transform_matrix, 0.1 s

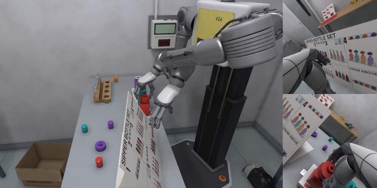R 429 -111 151, 0 1 -100, 98 -21 0, 45, tips 13 19 134, 26 80 135, 7 80 135, -11 44 63. L 485 142 208, 0 0 -100, -94 -34 0, 104, tips 9 10 133, 25 -112 135, 6 -113 135, -11 -113 131. Base. Camera 858 657 696, -40 -76 -51, -89 46 1
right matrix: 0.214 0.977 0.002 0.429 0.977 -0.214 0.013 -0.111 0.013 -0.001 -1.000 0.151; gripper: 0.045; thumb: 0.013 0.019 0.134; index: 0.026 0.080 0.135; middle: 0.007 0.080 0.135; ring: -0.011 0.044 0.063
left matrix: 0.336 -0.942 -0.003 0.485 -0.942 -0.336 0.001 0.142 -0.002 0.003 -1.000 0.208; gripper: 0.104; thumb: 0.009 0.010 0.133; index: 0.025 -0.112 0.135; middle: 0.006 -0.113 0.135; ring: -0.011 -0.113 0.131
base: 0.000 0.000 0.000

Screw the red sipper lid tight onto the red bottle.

right matrix: 0.315 0.949 -0.004 0.429 0.949 -0.315 -0.005 -0.112 -0.006 -0.002 -1.000 0.151; gripper: 0.046; thumb: 0.013 0.018 0.134; index: 0.026 0.081 0.135; middle: 0.007 0.081 0.135; ring: -0.011 0.043 0.064
left matrix: 0.336 -0.942 -0.003 0.484 -0.942 -0.336 0.001 0.142 -0.002 0.002 -1.000 0.208
